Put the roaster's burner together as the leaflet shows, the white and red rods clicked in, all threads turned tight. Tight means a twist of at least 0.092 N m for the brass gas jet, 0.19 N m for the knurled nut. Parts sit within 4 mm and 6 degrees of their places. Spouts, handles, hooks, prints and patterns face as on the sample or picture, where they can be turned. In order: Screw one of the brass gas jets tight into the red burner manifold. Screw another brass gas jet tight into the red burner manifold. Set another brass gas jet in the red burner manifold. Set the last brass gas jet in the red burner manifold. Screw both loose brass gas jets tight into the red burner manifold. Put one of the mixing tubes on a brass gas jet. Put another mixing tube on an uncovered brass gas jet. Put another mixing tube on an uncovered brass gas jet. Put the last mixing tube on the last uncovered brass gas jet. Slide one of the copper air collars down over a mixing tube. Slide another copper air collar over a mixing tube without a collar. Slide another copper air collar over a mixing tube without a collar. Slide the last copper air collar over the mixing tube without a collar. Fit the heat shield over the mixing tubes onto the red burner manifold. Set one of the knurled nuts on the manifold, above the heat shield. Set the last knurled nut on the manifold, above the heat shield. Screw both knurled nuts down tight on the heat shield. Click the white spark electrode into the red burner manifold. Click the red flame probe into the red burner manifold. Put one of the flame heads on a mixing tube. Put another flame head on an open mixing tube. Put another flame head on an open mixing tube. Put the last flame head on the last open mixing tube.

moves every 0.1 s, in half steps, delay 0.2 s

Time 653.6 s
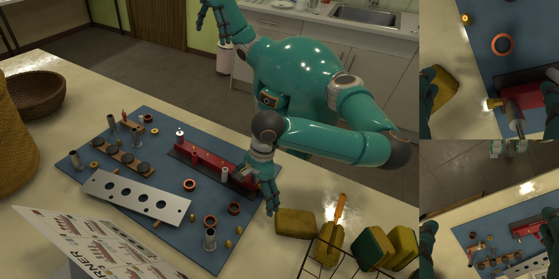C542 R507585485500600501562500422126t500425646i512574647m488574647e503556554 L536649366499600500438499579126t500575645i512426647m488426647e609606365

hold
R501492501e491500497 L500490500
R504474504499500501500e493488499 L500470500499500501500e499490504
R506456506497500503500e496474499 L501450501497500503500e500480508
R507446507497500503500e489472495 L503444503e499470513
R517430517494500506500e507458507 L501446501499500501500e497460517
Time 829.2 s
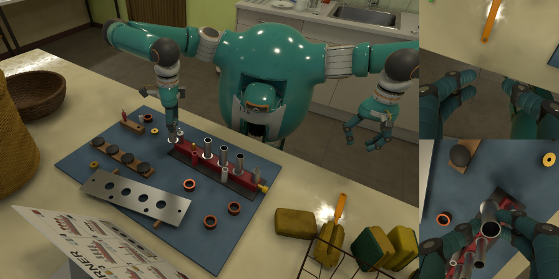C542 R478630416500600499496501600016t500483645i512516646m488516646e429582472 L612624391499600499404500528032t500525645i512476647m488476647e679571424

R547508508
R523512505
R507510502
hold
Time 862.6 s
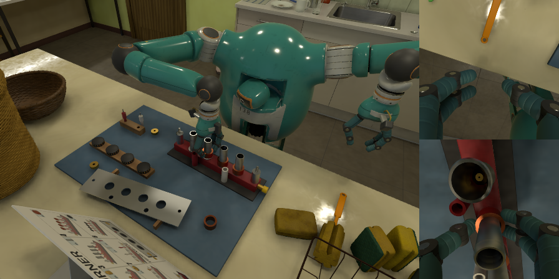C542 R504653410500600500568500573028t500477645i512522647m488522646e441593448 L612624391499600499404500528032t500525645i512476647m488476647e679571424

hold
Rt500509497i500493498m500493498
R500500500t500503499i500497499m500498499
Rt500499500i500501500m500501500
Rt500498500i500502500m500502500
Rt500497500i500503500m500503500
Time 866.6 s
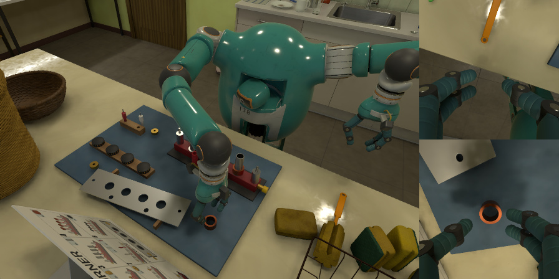C542 R506653352501600499567500574042t500470645i512529647m488529647e480597422 L612623391499600499404500528032t500525645i512476647m488476647e679571424

R503538499
R503544499
R500536500
R500524500
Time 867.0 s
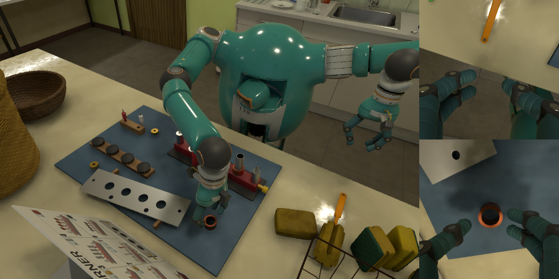C542 R506658352501600499568500574045t500468645i512531647m488530647e480599422 L612624391499600499404500528032t500525645i512476647m488476647e679571424

R500510500
hold
hold
Rt500504500i500495500m500496500
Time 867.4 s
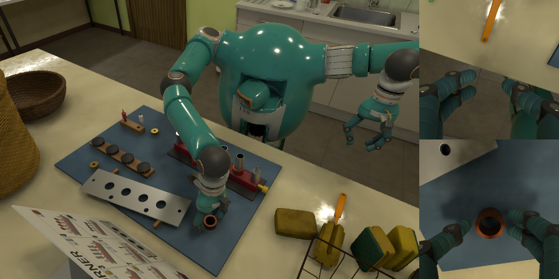C542 R507664352501600499568500574045t500468645i512531647m488530647e480602422 L612623391499600499404500528032t500525645i512476647m488476647e679571424

Rt500512500i500487500m500488500
Rt500512500m500488500
Rt500503500i500498500m500499500
Rt500504498i500497498m500498498
Rt500509496i500493497m500494497
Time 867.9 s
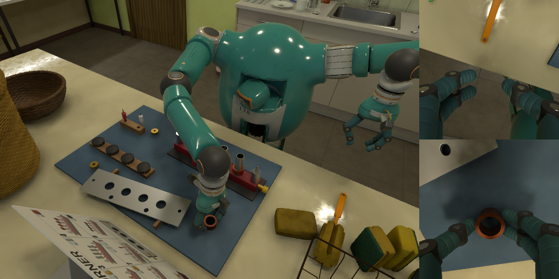C542 R506664352501600499568500574030t500476646i512523647m488523647e480602422 L612624391499600499404500528032t500525645i512476647m488476647e679571424

Rt500513495i500490496m500490497
R500490500i500491497
R502478501i500490497m500490497
R500460507t500509497i500492498m500491498
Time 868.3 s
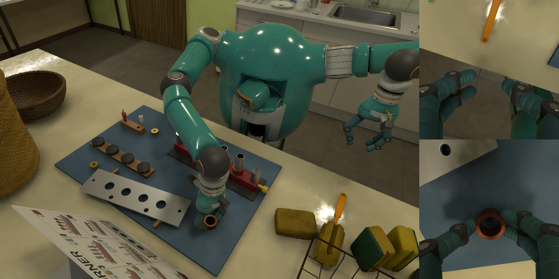C542 R506664352501600499568500574029t500477645i512522646m488524646e480602422 L612624391499600499404500528032t500525645i512476647m488476647e679571424

R496446517t500507498i500494499m500493499
R492428530t500509497i500493498m500492498
R491416542t500510497i500492498m500491498
R489412548t500512496i500490497m500490497
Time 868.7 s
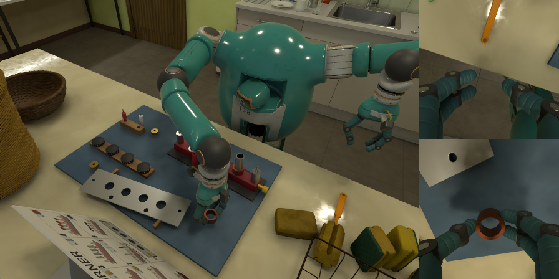C542 R506656353501600499568500574029t500477645i512522646m488523646e478598423 L612624391499600499404500528032t500525645i512476647m488476647e679571424

R488418557503502499500
R486432570
R482452584
R478474594
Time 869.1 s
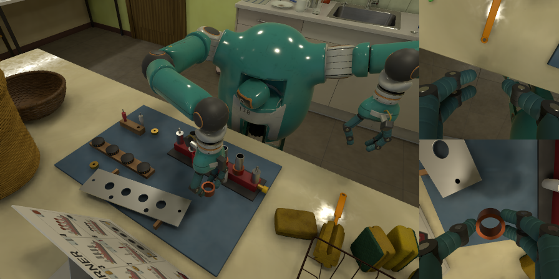C542 R504637364500600499568500573028t500477645i512522646m488523646e467588428 L612624391499600499404499528032t500525645i512476647m488476647e679571424

R476492600
R478500601e433490561
R478502601
R481500600502500497500
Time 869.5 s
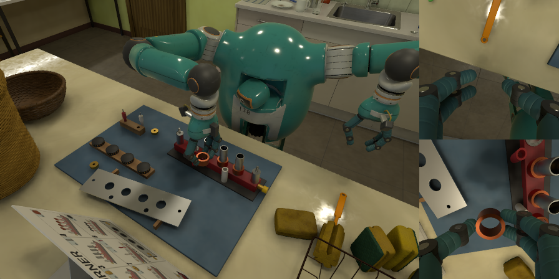C542 R499630384500600499568501573028t500477645i512522646m488523646e451584439 L612624391499600499404499528032t500525645i512476647m488476647e679571424

R481500596
R481502581
R485502565
R490500547
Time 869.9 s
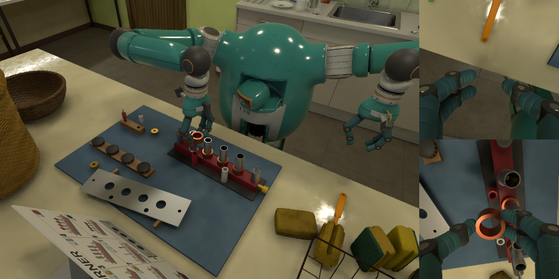C542 R495630406501600499568500573028t500477645i512522646m488523646e439582453 L612623391499600499404499528032t500525645i512476647m488476647e679571424

R494500530
R497500515
hold
hold
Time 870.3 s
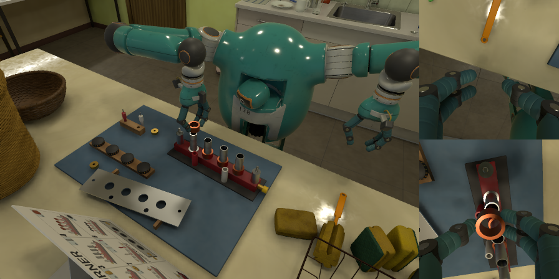C542 R493631417501600499568500573028t500477645i512522646m488523646e434582462 L612624391499600499404499528032t500525645i512476647m488476647e679571424

hold
R499508502
R498518503
R496520502
R497516501498500499500
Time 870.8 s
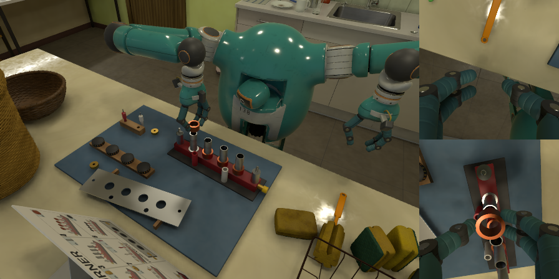C542 R492631417501600500568500573028t500477645i512522646m488523646e433582462 L612624391499600499404500528032t500525645i512476647m488476647e679571424

R500512500
R500510500
R500510500
R500512500
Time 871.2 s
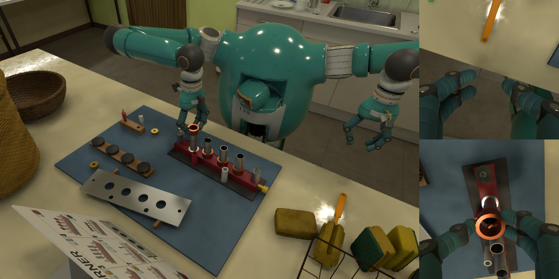C542 R492635418501600499568500573028t500477645i512522646m488523646e432584463 L612624391499600499404500528032t500525645i512476647m488476647e679571424

R500514500
R500518500
R500524500
R500530500
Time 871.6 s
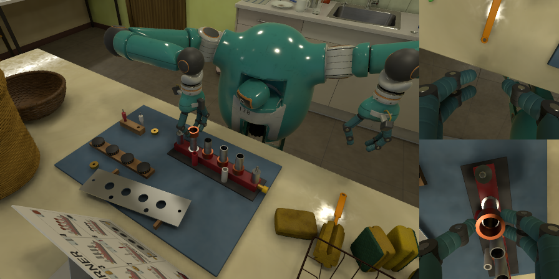C542 R492637418501600499568500573028t500477645i512522646m488523646e432585463 L612624391499600499404500528032t500525645i512476647m488476647e679571424

R499538502
R500542500
R502544501
R502544501
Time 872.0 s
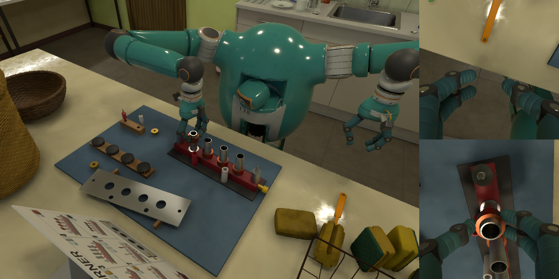C542 R492645418501600499568500573028t500477645i512522646m488523646e432588462 L612624391499600499404500528032t500525645i512476647m488476647e679571424

R500530500e496508502
R498514499
hold
hold
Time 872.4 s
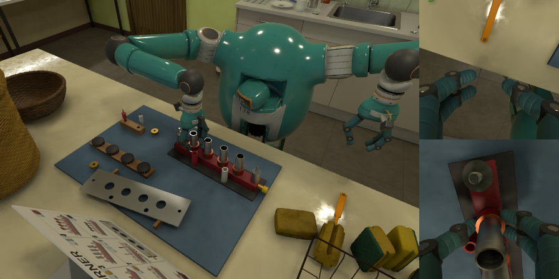C542 R492653418501600499568500573028t500477645i512522646m488523646e431592462 L612624391499600499404500528032t500525645i512476647m488476647e679571424

Rt500509498i500493499m500492498
Rt500503499i500498499m500497499
Rt500499500i500501500m500501500
Rt500498500i500502500m500502500
Rt500497500i500503500m500503500
Rt500497500i500504500m500504500
Ri500504500m500503500
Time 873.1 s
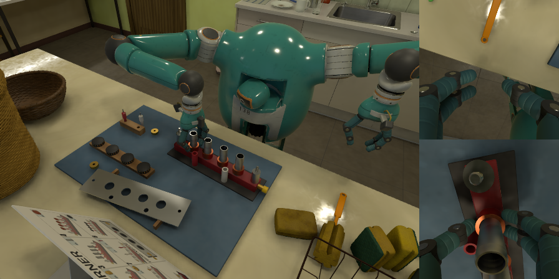C542 R492654418501600499568500573032t500475645i512524646m488525646e431592462 L612624391499600499404500528032t500525645i512476647m488476647e679571424

Rt500498500i500503500
Rt500498500i500502500m500501500
R500492500
R500480500
R500468500
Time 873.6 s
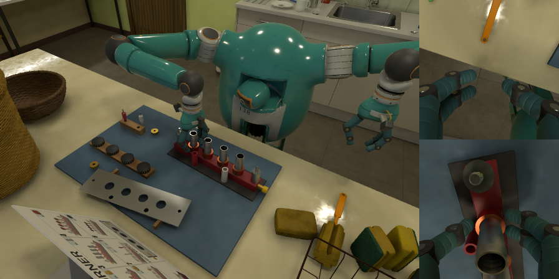C542 R492654418501600499568500573039t500471645i512528647m488528646e431592462 L612624391499600499404500528032t500525645i512476647m488476647e679571424

R500458500
R500446500
R499434497
R494424491501496498500
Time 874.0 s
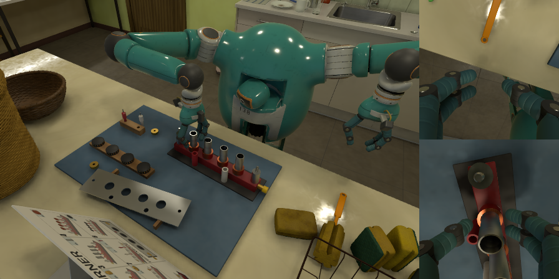C542 R492647418501600499568500573041t500471645i512528647m488528646e432589462 L612624391499600499404500528032t500525645i512476647m488476647e679571424

R486422486501494498500
R488450489502494501500
hold
R501500498500500500500
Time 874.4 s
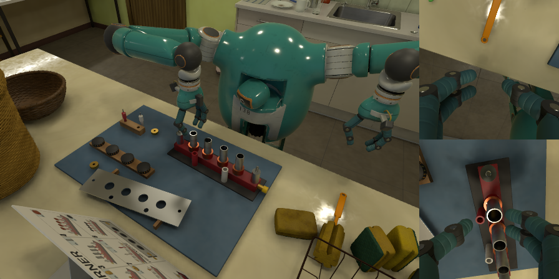C542 R490631416502600499566499575041t500471645i512528647m488528646e432583463 L612624391499600499404500528032t500525645i512476647m488476647e679571424

hold
R496498495500500500500t500495500i500505500m500505500
R471494468500494500500t500487500i500513500m500513500
R445492439500490500500t500479500i500521500m500521500
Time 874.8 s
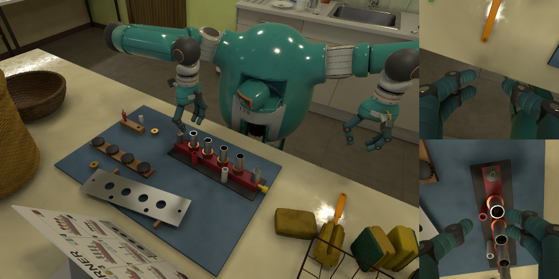C542 R490629416502600499565499576041t500471645i512528647m488528646e433582463 L612624391499600499404500528032t500525645i512476647m488476647e679571424

R432494425503488499500t500475500i500525500m500525500
R430498421502486501500t500479500i500522500m500522500e512504479
R430500421502486501500
R430500421500488500500t500494500
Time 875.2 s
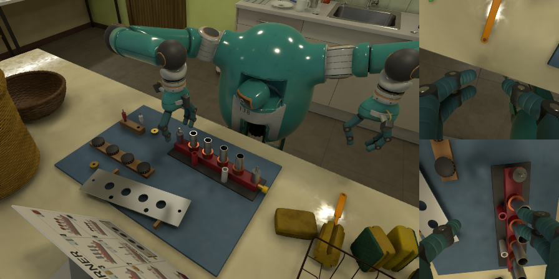C542 R480628405502600501560498580079t500451646i512548647m488547647e433584461 L612624391499600499404500528032t500525645i512476647m488476647e679571424

R430504424500488500500
R432502423499486502500
R433512424499486502500
R439530430501488503500
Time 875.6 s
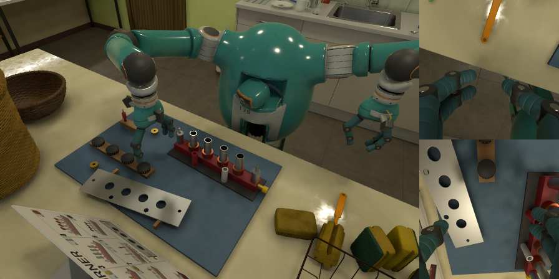C542 R464628388503600502552497585105t500438646i512561647m488561647e438585454 L612624391499600499404500528032t500525645i512476647m488476647e679570424

R456558451501488503500
R477580473499488502500
R491582489500488500500
R498568496500490500500
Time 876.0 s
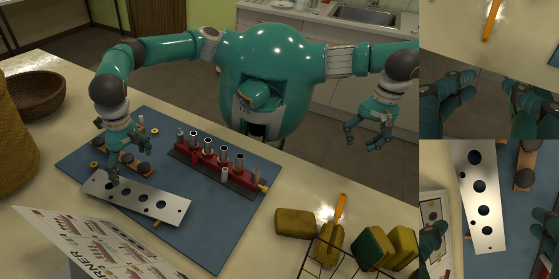C542 R452635374503600503544496590106t500438646i512561647m488561647e445589445 L612624391499600499404500528032t500525645i512476647m488476647e679570424

R501548498
R502530501498496499500
R500514500
R500504500500500500500
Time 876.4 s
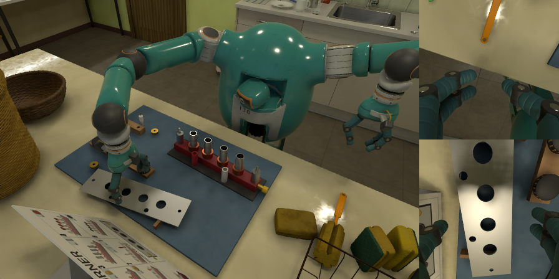C542 R450650372503600504538496593106t500438646i512561647m488561647e444596444 L612624391499600499404500528032t500525645i512476647m488476647e679570424

hold
hold
R498510499
R498524499
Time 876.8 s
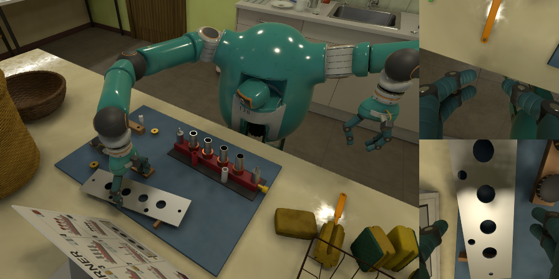C542 R450652372503600503537496593106t500438646i512561647m488561647e444597444 L612623391499600499404500528032t500525645i512476647m488476647e679570424

R498538499
R498542499
R497536501
R500524500
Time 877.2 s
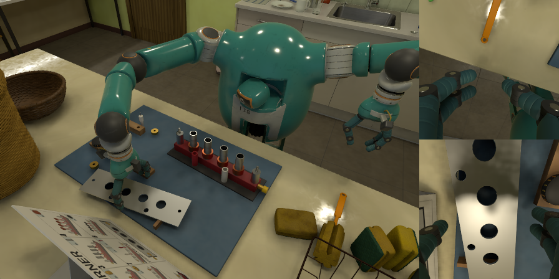C542 R450655372503600503537496593106t500438646i512561647m488561647e444599444 L612624391499600499404500528032t500525645i512476647m488476647e679570424

hold
R500504500
R500500500
hold
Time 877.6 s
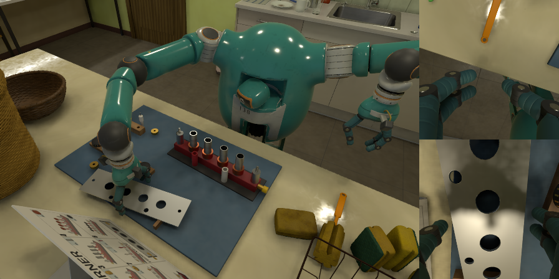C542 R450662372503600504537496593106t500438646i512561647m488561647e444602444 L612624391499600499404500528032t500525645i512476647m488476647e679570424

Rt500506500i500497500m500496500
Rt500513500i500489500m500488500
hold
Ri500489500m500489500
Rt500493500i500501500m500499500
Rt500508501i500491500m500490500
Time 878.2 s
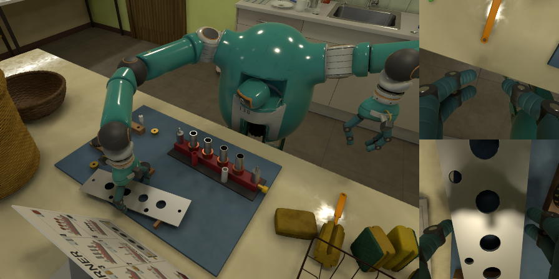C542 R450662372503600503537496593088t500447646i512553647m488553647e444602444 L612624391499600499404500528032t500525645i512476647m488476647e679570424

Rt500525499i500481499m500480499
Rt500537495i500471497m500471497
R500498500i500473498
R500492500t500540492i500468495m500467495
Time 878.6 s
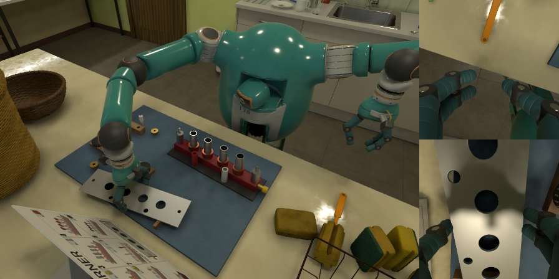C542 R450662372503600503537496593086t500447646i512550647m488549647e444602444 L612624391499600499404500528032t500525645i512476647m488476647e679570424

R500486500i500468496
Rt500537492i500470495m500468494
R500492500497500501500t500534494i500472496m500471496
Rt500530495i500474496m500472496
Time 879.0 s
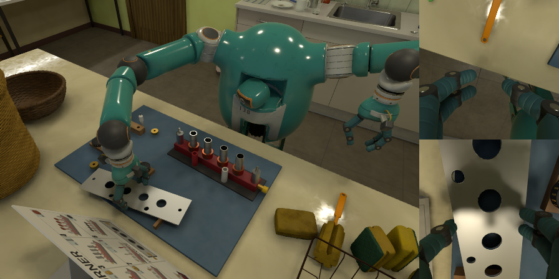C542 R450661372503600504537495593077t500452646i512546647m488546647e444601444 L612624391499600499404500528032t500525645i512476647m488476647e679570424

Rt500528496i500476497m500474497
R500500500t500526497i500477497m500475497
R500506500t500525497i500478497m500476497
R500512500
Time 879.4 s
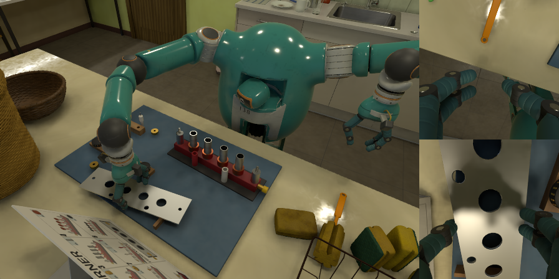C542 R450660372503600503537497593077t500452646i512546647m488546647e443601444 L612623391499600499404500528032t500525645i512476647m488476647e679570424

R500510500
Rt500524497m500477497
hold
hold
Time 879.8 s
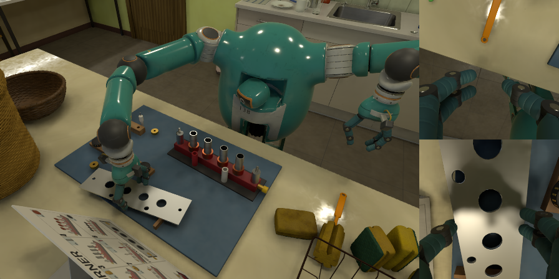C542 R450661372503600503537496593077t500452646i512546647m488546647e444601444 L612623391499600499404500528032t500525645i512476647m488476647e679570424

Rt500518499i500484499m500483499
Rt500506500i500495500m500494500
Rt500499500i500501500m500501500
Rt500498500i500502500m500502500
R500508500t500497500i500504500m500504500
Rt500496500i500505500m500505500
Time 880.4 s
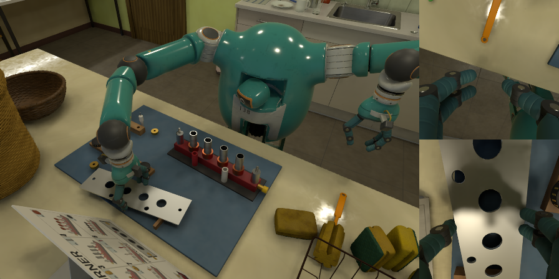C542 R450661372503600503537496593079t500451646i512547647m488546647e444601444 L612624391499600499404500528032t500525645i512476647m488476647e679570424

Rt500489500i500514500m500515500
Rt500487500i500520500m500520500
Rt500490500i500520499m500521499
Ri500514498m500515498
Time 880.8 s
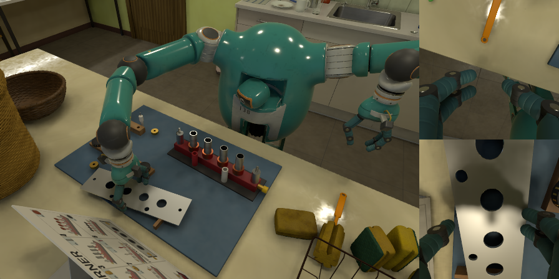C542 R450660372503600503537496593088t500445646i512551647m488551647e444601444 L612624391499600499404500528032t500525645i512476647m488476647e679570424

Rt500499500i500508498
Ri500503499m500503499
Ri500499500m500499500
Ri500497501m500497501
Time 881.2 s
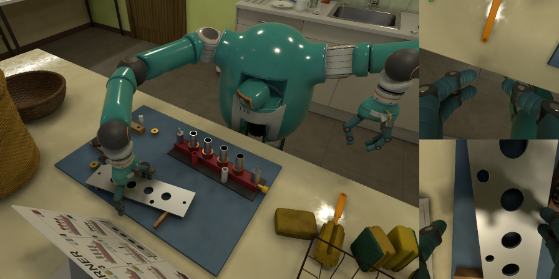C542 R450661372503600503537496593119t500436646i512571645m488572645e444602444 L612624391499600499404500528032t500525645i512476647m488476647e679570424

R500500500i500495501m500495501
R500492500i500494502m500494501
R498482499i500493502m500493501
R498470499i500494501m500494501
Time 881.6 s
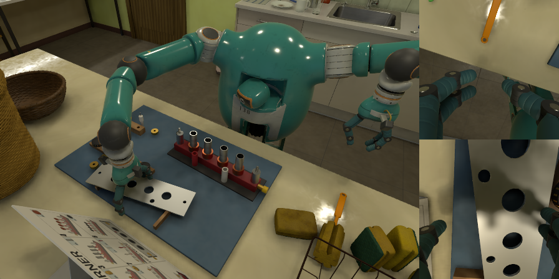C542 R450661372503600503537496593118t500436646i512571645m488571645e444602444 L612623391499600499404500528032t500525645i512476647m488476647e679570424

R500460500
R500464500
R500474500
R500488500
